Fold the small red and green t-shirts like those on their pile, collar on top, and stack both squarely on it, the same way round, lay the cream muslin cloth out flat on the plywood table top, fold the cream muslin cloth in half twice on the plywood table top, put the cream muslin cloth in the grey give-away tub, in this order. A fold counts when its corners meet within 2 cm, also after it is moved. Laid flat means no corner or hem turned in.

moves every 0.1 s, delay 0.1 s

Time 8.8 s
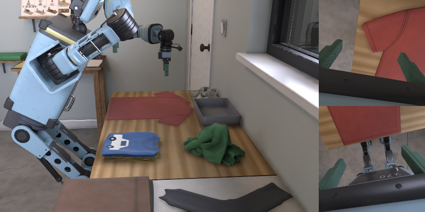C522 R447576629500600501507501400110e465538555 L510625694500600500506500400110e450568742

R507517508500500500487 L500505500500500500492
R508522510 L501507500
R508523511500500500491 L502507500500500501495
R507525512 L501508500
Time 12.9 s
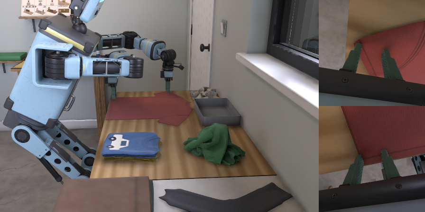C522 R436653667500600500506500400036e470591599 L512654693500600500506500400040e453582740

R500503500 L500504500
R500503500 L500503499
R500503500 L500503500
L500503500
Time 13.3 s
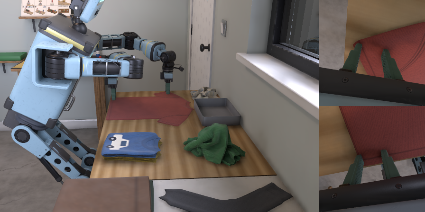C522 R436654667500600500506500400036e470592599 L512655693500600500506500400040e453583739

L500504500
R500503500501500500495 L500504500500500500494
R500503499 L500504499
R501502498500500501495 L500504498500500501490
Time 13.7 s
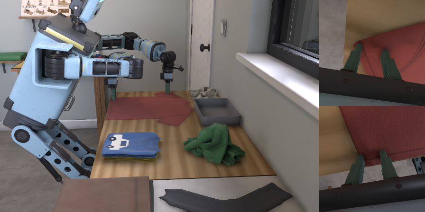C522 R436654667501600500506500400031e470592598 L512655693500600500506500400034e453583739

R501503498 L500504497
R501503498500500500496 L500503497500500500497
R501502497 L500503497
R501502497500500500495 L500504497500500500494
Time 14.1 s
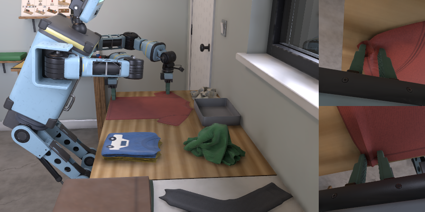C522 R436654666500600500506500400022e470592598 L513655692500600500506500400025e454583739

R501503497 L500503496
R501503497500500500496 L500503496499500500495
R501503496 L500504496
R500503496500500500496 L500504497500500501495
